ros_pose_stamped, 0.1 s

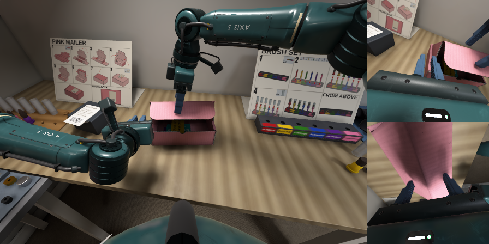R 505 13 954, -1 17 -99, -100 0 1, 74. L 456 133 921, 94 2 -35, 4 -100 4, 16. Base. Head 0 42. Camera 113 0 1220, 74 0 -67, -1 -100 0
right_pose: {position: {x: 0.5052, y: 0.0133, z: 0.9537}, orientation: {x: -0.705, y: 0.705, z: 0.062, w: 0.058}}
right_gripper: {position: 0.0738}
left_pose: {position: {x: 0.4560, y: 0.1330, z: 0.9215}, orientation: {x: 0.820, y: 0.026, z: 0.571, w: 0.004}}
left_gripper: {position: 0.0158}
base: {forward: 0.0000, left: 0.0000, turn_left: 0.000}
head: {pan: -0.006, tilt: 0.733}

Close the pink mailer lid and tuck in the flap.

right_pose: {position: {x: 0.5059, y: 0.0133, z: 0.9530}, orientation: {x: -0.704, y: 0.705, z: 0.060, w: 0.059}}
right_gripper: {position: 0.0736}
left_pose: {position: {x: 0.4657, y: 0.1624, z: 0.9265}, orientation: {x: 0.862, y: 0.011, z: 0.507, w: 0.003}}
